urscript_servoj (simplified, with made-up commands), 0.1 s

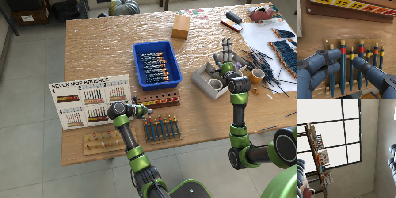R joints 25 5 131 0 -70 0, 598 -462 1160, 88 -41 26, -23 11 97, 126, tips 0 -75 146, 12 74 147, -12 74 147. L joints -8 30 73 66 -103 83, 615 -17 885, 4 -44 -89, -45 -81 38, 17, tips 0 18 146, 12 -17 146, -12 -17 146. Torso joints 583. Base. Camera 195 296 1912, 41 -32 -85, -57 -82 3
right: servoj([0.4379, 0.0787, 2.2857, 0.0036, -1.2277, -0.0026])
right: rq_move(0)
right: set_thumb([0.000, -0.075, 0.146])
right: set_index([0.012, 0.074, 0.147])
right: set_middle([-0.012, 0.074, 0.147])
left: servoj([-0.1450, 0.5185, 1.2822, 1.1464, -1.7976, 1.4487])
left: rq_move(220)
left: set_thumb([0.000, 0.018, 0.146])
left: set_index([0.012, -0.017, 0.146])
left: set_middle([-0.012, -0.017, 0.146])
set_torso([0.583])
set_base([0.000, 0.000, 0.0000])

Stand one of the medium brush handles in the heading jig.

right: servoj([0.4377, 0.0781, 2.2854, 0.0027, -1.2259, -0.0027])
left: servoj([-0.0886, 0.5625, 1.0707, 1.1882, -1.8814, 1.4387])
left: set_thumb([0.000, 0.017, 0.146])
set_base([0.000, 0.000, 0.0003])
